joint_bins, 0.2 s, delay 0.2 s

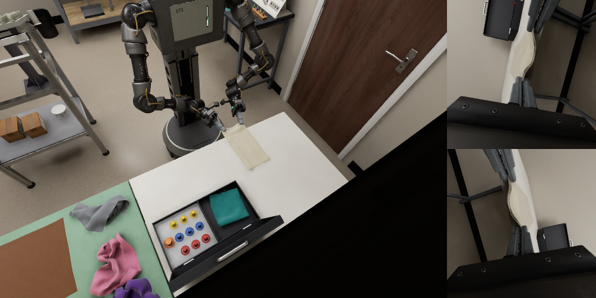R joints 33 18 -101 92 67 -32 -57, 530 -32 848, 94 32 -16, 17 0 98, 3. L joints 35 24 -106 96 70 -32 -54, 532 78 847, 94 -30 -17, -18 0 -98, 3. Torso joints 789. Base. Camera 1177 -446 1835, -46 30 -84, 49 87 5

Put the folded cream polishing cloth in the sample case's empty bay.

140 125 109 128 139 117 136 0 128 128 128 129 128 127 127 0 129 128 128 128
